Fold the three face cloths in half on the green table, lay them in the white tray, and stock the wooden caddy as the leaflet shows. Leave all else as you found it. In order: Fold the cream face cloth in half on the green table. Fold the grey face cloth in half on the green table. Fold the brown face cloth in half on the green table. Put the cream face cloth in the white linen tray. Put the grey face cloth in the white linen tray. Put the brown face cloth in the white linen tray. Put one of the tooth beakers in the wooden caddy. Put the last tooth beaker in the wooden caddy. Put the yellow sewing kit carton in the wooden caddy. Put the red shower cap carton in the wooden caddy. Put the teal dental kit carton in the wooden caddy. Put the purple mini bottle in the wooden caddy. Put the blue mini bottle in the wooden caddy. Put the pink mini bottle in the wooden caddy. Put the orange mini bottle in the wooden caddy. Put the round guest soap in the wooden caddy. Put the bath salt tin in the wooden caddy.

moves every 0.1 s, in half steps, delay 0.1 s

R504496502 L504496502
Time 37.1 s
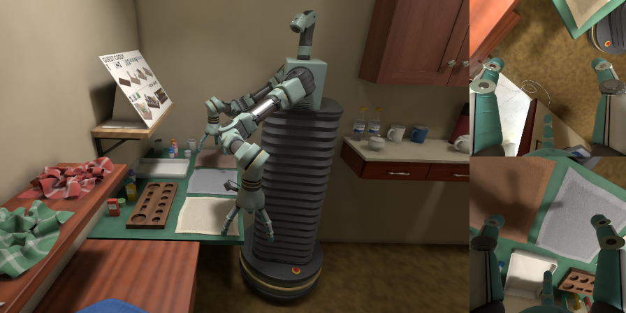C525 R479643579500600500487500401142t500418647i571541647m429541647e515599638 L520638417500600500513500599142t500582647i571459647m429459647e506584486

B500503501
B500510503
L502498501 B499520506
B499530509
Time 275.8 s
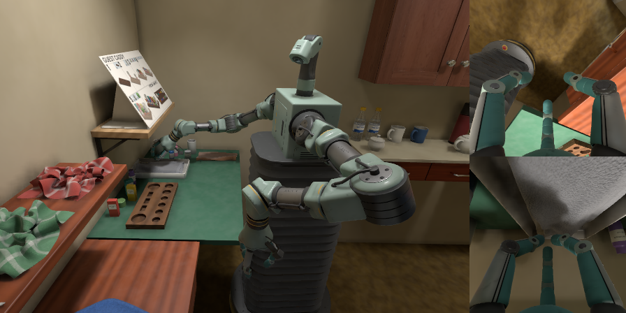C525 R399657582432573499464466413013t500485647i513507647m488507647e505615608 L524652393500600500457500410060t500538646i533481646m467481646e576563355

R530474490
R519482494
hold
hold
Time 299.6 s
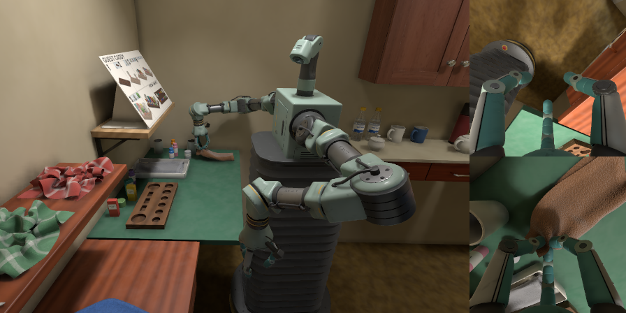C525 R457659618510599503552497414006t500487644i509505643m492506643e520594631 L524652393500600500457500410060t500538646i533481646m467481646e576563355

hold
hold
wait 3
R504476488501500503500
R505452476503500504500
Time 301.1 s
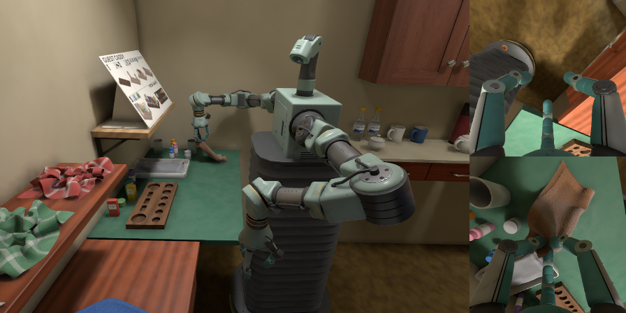C525 R458638604504600508552504415006t500487644i509505643m492505643e518585632 L524652393500600500457500410060t500538646i533481646m467481646e576563355

R505438449499500506500
R505440449
R505440449497500505500
R505440449497500505500
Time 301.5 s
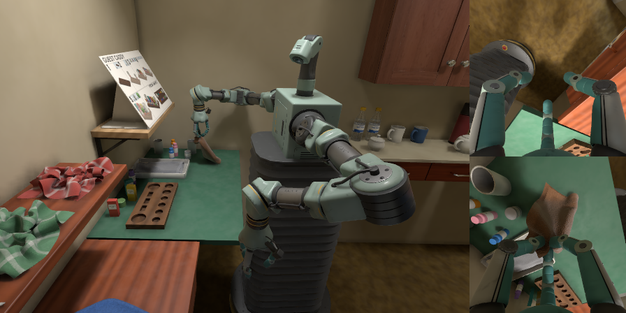C525 R459629597501600508551506415006t500487644i509505643m492505643e515581632 L524652393500600500457500410060t500538646i533481646m467481646e576563355

R506444447496500507500
R506448443496500507500
R506460438493500510500
R506470436490500511500
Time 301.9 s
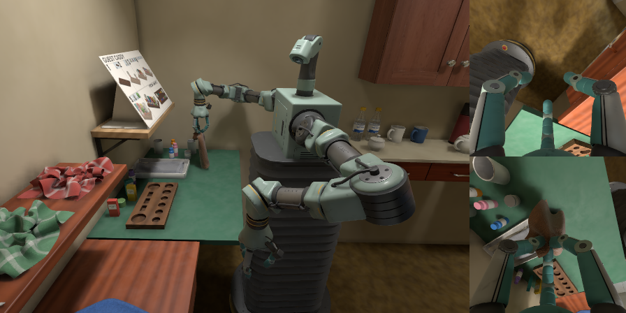C525 R459619586497600506551507414006t500487644i509504642m492505643e511576629 L524652393500600500457500410060t500538646i533481646m467481646e576563355

R505482442487500512500
R504488453488498510500
R503494472
hold
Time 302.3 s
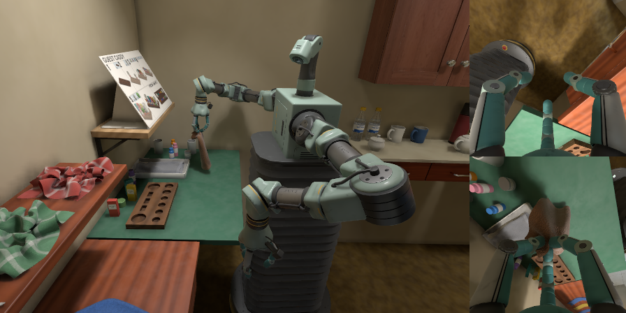C525 R460616576490600500551505414006t500487644i509504642m491505643e509576628 L524652393500600500457500410060t500538646i533481646m467481646e576563355

hold
hold
hold
hold
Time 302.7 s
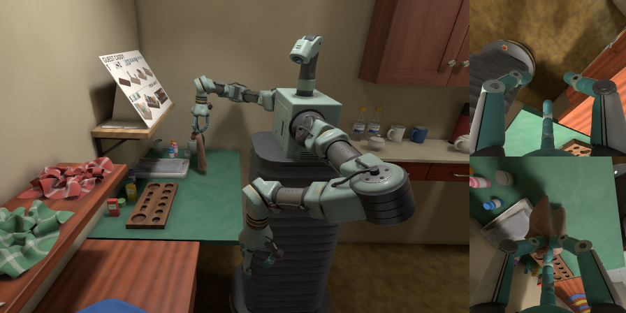C525 R459616575490599499552504414006t500487644i509504642m491505643e509576628 L524652393500600500457500410060t500538646i533481646m467481646e576563355

hold
R504498502
hold
hold
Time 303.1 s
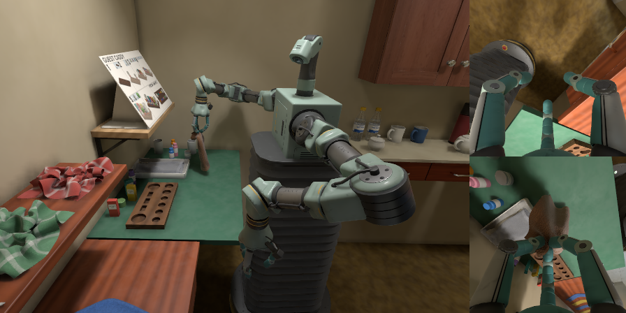C525 R460616575490599499552504414006t500487644i509504642m491505643e509576628 L524652393500600500457500410060t500538646i533481646m467481646e576563355

hold
hold
hold
hold
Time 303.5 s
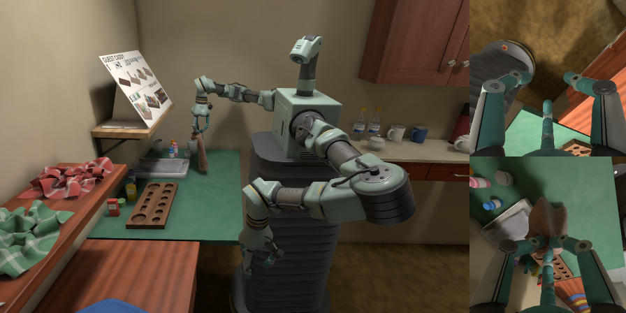C525 R460616575490599499552504414006t500487644i509504642m491505643e509576628 L524652393500600500457500410060t500538646i533481646m467481646e576563355

hold
hold
hold
hold
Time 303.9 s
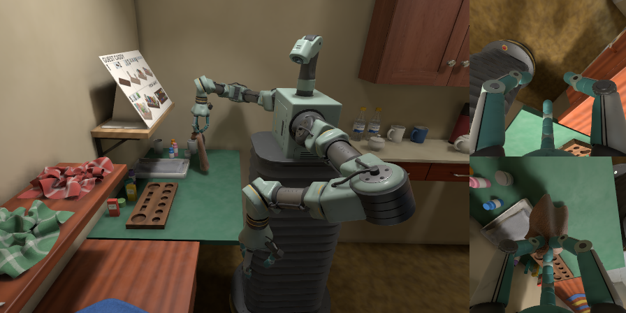C525 R460616575490599499552504414006t500487644i509504642m491505643e509576628 L524652393500600500457500410060t500538646i533481646m467481646e576563355

hold
hold
hold
hold
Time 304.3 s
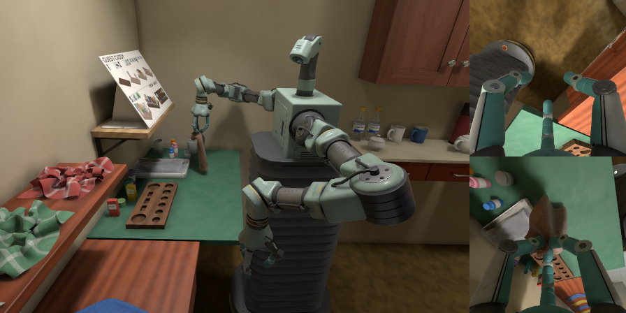C525 R460616575490599499552504414006t500487644i509504642m491505643e509576628 L524652393500600500457500410060t500538646i533481646m467481646e576563355

hold
hold
hold
hold
